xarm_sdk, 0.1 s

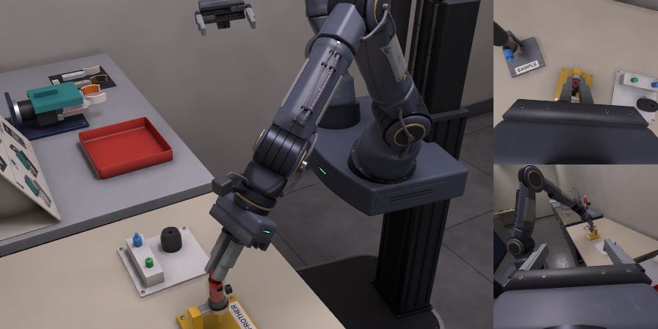R 365 -115 346, 11 98 -14, 99 -12 -6, 110. L 563 482 141, 56 19 -81, 31 -95 0, 12. Camera 710 1176 791, -24 -81 -53, -95 30 -2
right.set_servo_cartesian([364.9, -114.6, 346.3, -157.2, -81.5, 60.6])
right.set_gripper_position(850)
left.set_servo_cartesian([562.6, 481.7, 141.3, -179.7, -36.4, 18.0])
left.set_gripper_position(95)

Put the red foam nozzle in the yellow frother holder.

right.set_servo_cartesian([365.0, -114.6, 346.2, -157.5, -81.5, 60.9])
left.set_servo_cartesian([562.4, 481.2, 135.2, -179.6, -36.4, 18.0])
left.set_gripper_position(3)
